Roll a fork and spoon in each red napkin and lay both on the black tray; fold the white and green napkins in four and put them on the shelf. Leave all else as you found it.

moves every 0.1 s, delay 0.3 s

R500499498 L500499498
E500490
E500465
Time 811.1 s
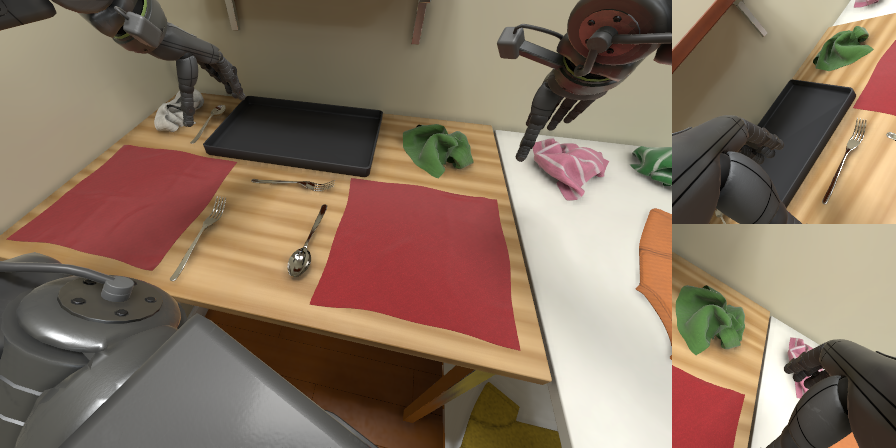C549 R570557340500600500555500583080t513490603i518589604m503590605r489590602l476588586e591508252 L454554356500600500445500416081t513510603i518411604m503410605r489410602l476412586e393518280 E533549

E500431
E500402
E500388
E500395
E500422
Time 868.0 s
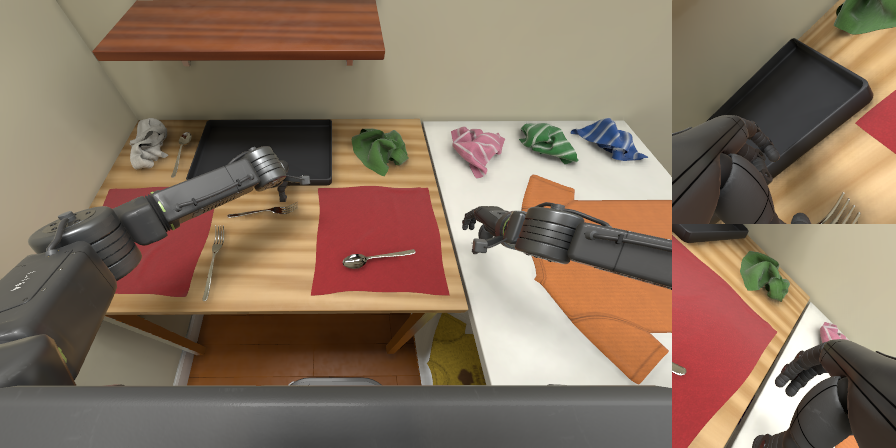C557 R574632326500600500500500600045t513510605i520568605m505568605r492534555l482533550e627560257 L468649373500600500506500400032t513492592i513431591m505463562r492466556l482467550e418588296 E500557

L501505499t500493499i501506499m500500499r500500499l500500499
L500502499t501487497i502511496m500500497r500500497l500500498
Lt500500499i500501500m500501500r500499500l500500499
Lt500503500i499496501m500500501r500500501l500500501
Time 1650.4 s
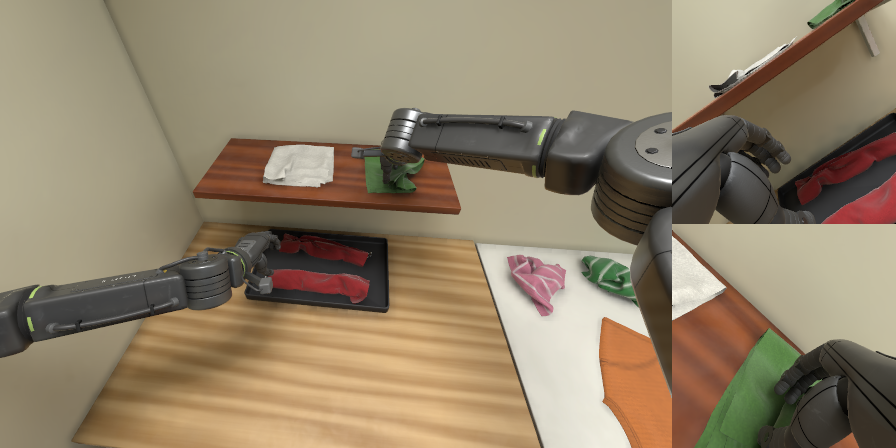C545 R531595388502598517510482598030t512518604i518561605m503561605r489561602l477563592e576538300 L466624349521593531490534406046t513490604i518431605m503431605r489431602l477429592e388577279 E506545

R515500497
R515500496
R516500496
R516499497e508498496
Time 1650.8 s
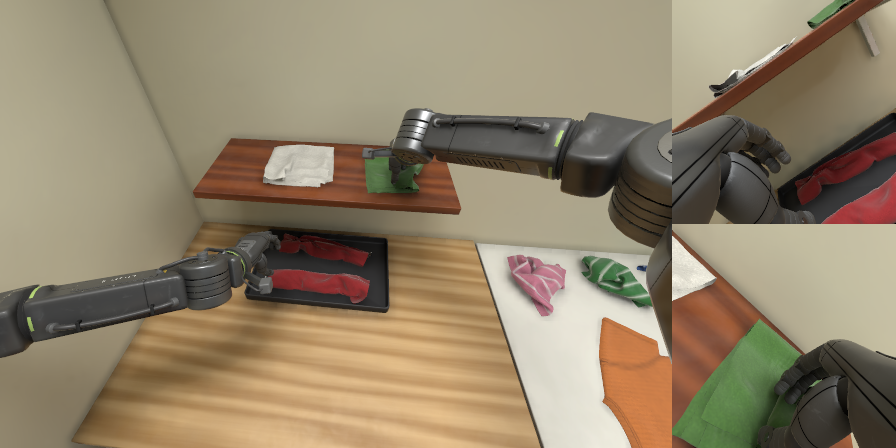C545 R535595388502598517510482598030t512518604i518561605m503561605r489561602l477563592e580538299 L466624349521593531490534406046t513490604i518431605m503431605r489431602l477429592e388577279 E506545

R516499497
R515499497
R515499497
R515499497
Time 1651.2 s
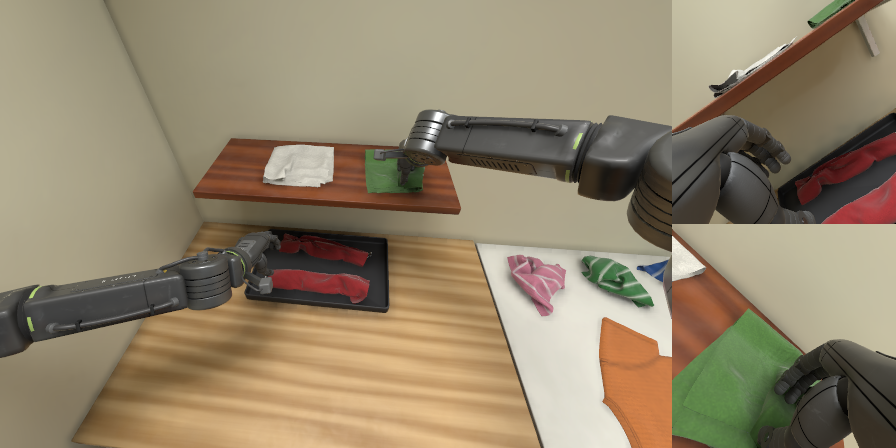C545 R540595387502598517510482598030t512518604i518561605m503561605r489561602l477563592e583538298 L466624349521593531490534406046t513490604i518431605m503431605r489431602l477429592e388577279 E506545

R515500497
R516500496
R516500496
R516499496
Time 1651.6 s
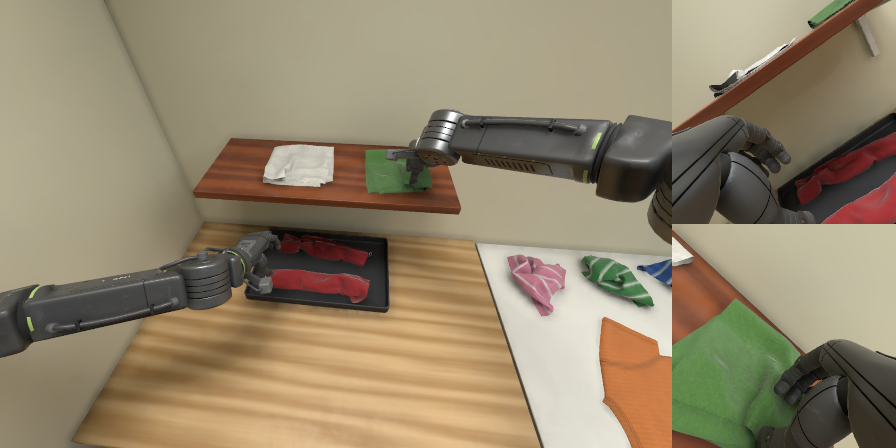C545 R545595386502598517510482598030t512518604i518561605m503561605r489561602l477563592e587537296 L466624349521593531490534406046t513490604i518431605m503431605r489431602l477429592e388576279 E506545

R516499497
R515499497
R515499497
R514499497e506498496
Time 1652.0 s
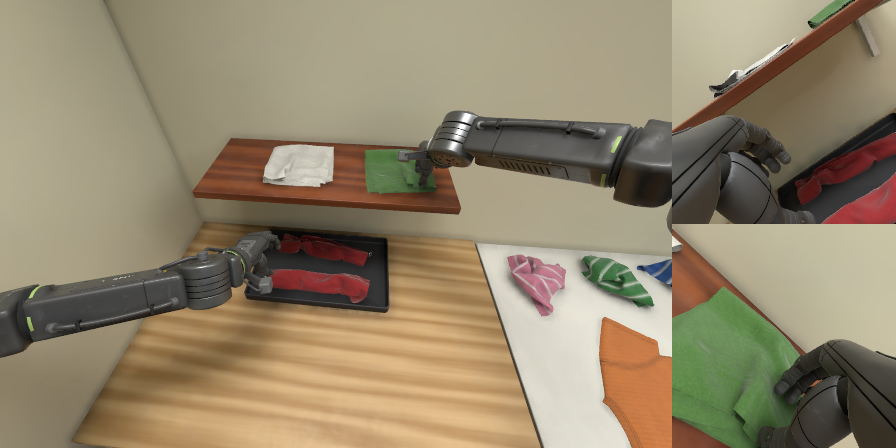C545 R550595386502598517510482598030t512518604i518561605m503561605r489561602l477563592e590537294 L466624349521593531490534406046t513490604i518431605m503431605r489431602l477429592e388576279 E506545

R514499497
R514499497
R513499496
R512496496
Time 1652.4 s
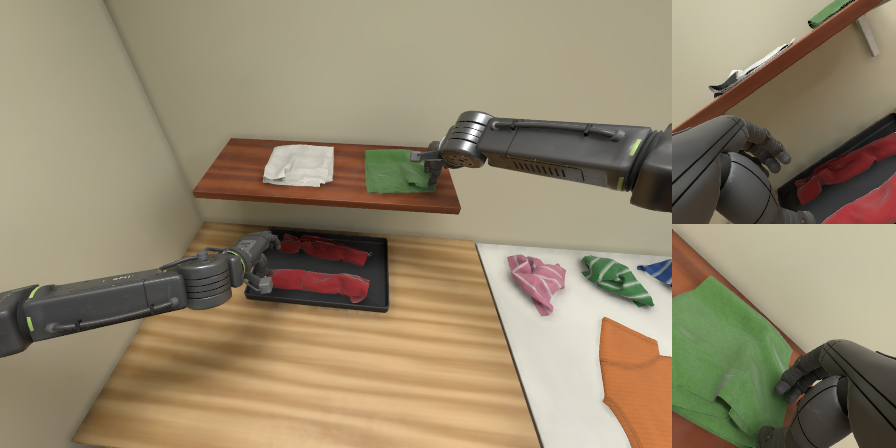C545 R556595385502598517510482598030t512518604i518561605m503561605r489561602l477563592e594537292 L466624349521593531490534406046t513490604i518431605m503431605r489431602l477429592e388576279 E506545

R512492495
R511486494
R511482493
R509482493
